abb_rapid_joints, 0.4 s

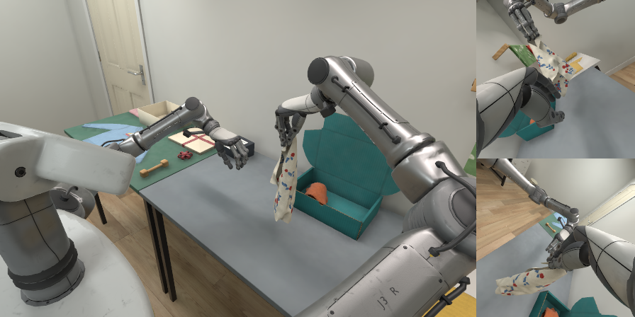R joints 100 43 -57 86 120 -70 -31, 634 41 387, 12 12 -99, -15 98 10, 0, tips 18 48 135, 27 55 136, 7 55 137, -12 47 130. L joints 50 59 -21 88 123 -79 -52, 656 261 201, 3 -42 -91, -7 90 -42, 29, tips 15 -28 134, 24 -73 135, 7 -74 135, -12 -74 132. Torso joints 640. Base. Camera 52 -313 724, 63 58 -51, 68 -73 1
T_ROB_R: MoveAbsJ [99.7,43.2,-56.9,86.4,120.0,-70.3,-31.2], vmax, fine, tool0;
T_ROB_R: g_MoveTo 0.0;
T_ROB_R: Set_thumb [17.9,47.6,135.3];
T_ROB_R: Set_index [27.0,54.7,135.9];
T_ROB_R: Set_middle [6.8,54.6,136.5];
T_ROB_R: Set_ring [-11.6,47.0,129.5];
T_ROB_L: MoveAbsJ [50.2,59.0,-21.2,87.5,122.7,-78.8,-52.1], vmax, fine, tool0;
T_ROB_L: g_MoveTo 29.5;
T_ROB_L: Set_thumb [14.9,-28.0,133.8];
T_ROB_L: Set_index [24.5,-73.4,135.1];
T_ROB_L: Set_middle [6.7,-73.9,135.2];
T_ROB_L: Set_ring [-11.5,-74.0,131.8];
Set_torso [639.6];
Set_base [0.0,0.0,0.0];

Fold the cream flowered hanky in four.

T_ROB_R: MoveAbsJ [99.7,43.3,-56.7,86.4,120.1,-70.5,-31.3], vmax, fine, tool0;
T_ROB_R: Set_thumb [22.2,83.4,118.0];
T_ROB_R: Set_index [20.2,34.8,126.6];
T_ROB_R: Set_middle [5.7,43.4,130.1];
T_ROB_R: Set_ring [-11.5,46.7,129.4];
T_ROB_L: MoveAbsJ [50.1,59.1,-21.1,87.9,122.7,-78.7,-51.8], vmax, fine, tool0;
T_ROB_L: g_MoveTo 29.0;
T_ROB_L: Set_thumb [15.2,-27.9,133.8];
T_ROB_L: Set_index [24.7,-73.4,135.7];
T_ROB_L: Set_middle [6.7,-73.7,135.0];
Set_base [0.1,0.0,0.0];
